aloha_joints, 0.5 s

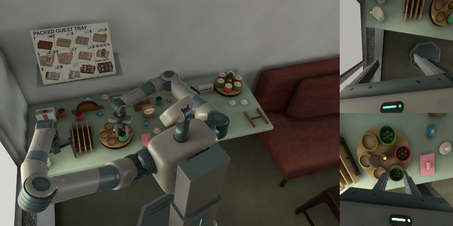R joints 86 3 -93 101 -94 88 -44, 483 113 85, 0 0 -100, -61 -79 0, 48. L joints 19 123 -15 128 119 -77 25, 345 495 290, 0 0 -100, 0 -100 0, 128. Torso joints 654. Base. Camera -576 509 1558, 54 -38 -75, -54 -84 4
[0.327, 2.139, -0.255, 2.228, 2.074, -1.343, 0.431, 1.00, 1.507, 0.044, -1.619, 1.764, -1.645, 1.535, -0.764, 0.38, 0.654, 0.000, 0.000, 0.000]

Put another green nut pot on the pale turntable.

[0.325, 2.139, -0.253, 2.227, 2.075, -1.344, 0.431, 1.00, 1.504, 0.044, -1.621, 1.761, -1.649, 1.532, -0.766, 0.30, 0.654, 0.000, 0.000, 0.000]
